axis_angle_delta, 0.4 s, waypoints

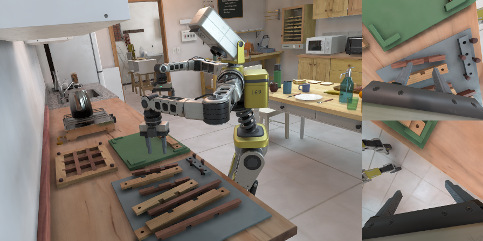R 471 -200 150, 0 0 -100, 100 -9 0, 110. L 344 393 99, 1 0 -100, -100 -1 -1, 52. Base. Camera 4 1318 544, 23 -92 -32, -97 -21 -10

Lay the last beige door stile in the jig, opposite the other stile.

right position: 0.0 0.0 0.0
left position: -2.7 6.0 0.0; rotation: -0.01 0.01 1.00 29.1
base: 0.0 0.0 0.0
